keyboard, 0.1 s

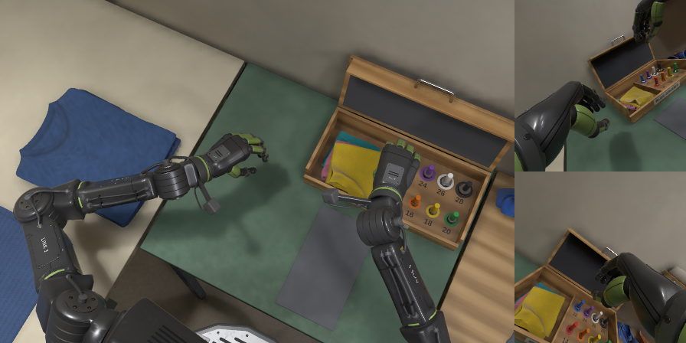R 220 1263 490, 14 89 44, 33 -46 82, 18, tips 15 30 124, 21 63 126, 4 64 125, -13 63 122, -27 66 109. L -59 1343 517, 50 86 12, -61 45 -66, 23, tips 15 -28 124, 21 -65 125, 4 -66 125, -12 -67 122, -27 -68 110. Base. Camera 2371, -4 94 35, 100 4 0

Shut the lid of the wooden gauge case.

R> d4 r7 w5 i1 e1 x1
